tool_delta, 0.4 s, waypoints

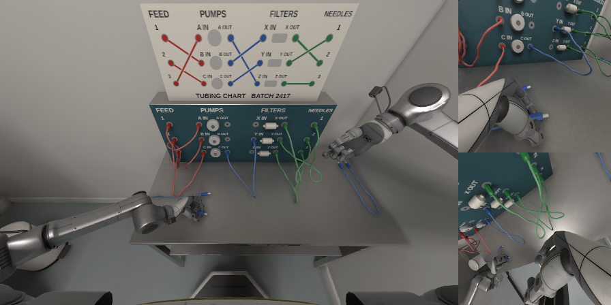R 299 333 326, -93 20 -32, 14 97 22, 17, tips 16 27 122, 17 74 124, 7 47 80, -11 43 72. L -121 681 278, 63 77 -11, -17 0 -98, 2, tips 17 -37 121, 19 -62 123, 7 -47 75, -11 -44 66. Base. Head 0 46. Camera 684, 0 72 69, 100 0 0

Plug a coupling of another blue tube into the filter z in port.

R500500500500500500501t500500500i499500500m500500500r500500500 L524505485500500500498t502480493i504518489m500500495r500499495 B500500500
